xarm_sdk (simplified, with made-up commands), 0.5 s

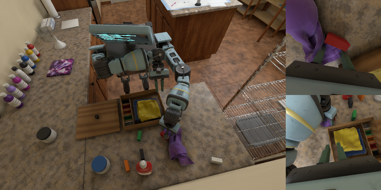R 467 116 1096, 56 -5 -82, -1 -100 5, 22. L 669 122 925, 0 0 -100, -70 -72 0, 49. Base. Camera 949 -45 1763, -57 7 -82, 19 98 -5
right.set_servo_cartesian([466.5, 116.1, 1095.7, 176.3, -34.3, 1.6])
right.set_gripper_position(172)
left.set_servo_cartesian([669.3, 122.2, 925.1, 179.8, -0.1, -44.3])
left.set_gripper_position(379)
base.move(0.0, 0.0, 0.0)

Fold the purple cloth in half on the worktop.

right.set_servo_cartesian([466.7, 116.0, 1095.5, 176.3, -34.3, 1.6])
left.set_servo_cartesian([669.1, 121.9, 919.5, 179.9, 0.0, -44.3])
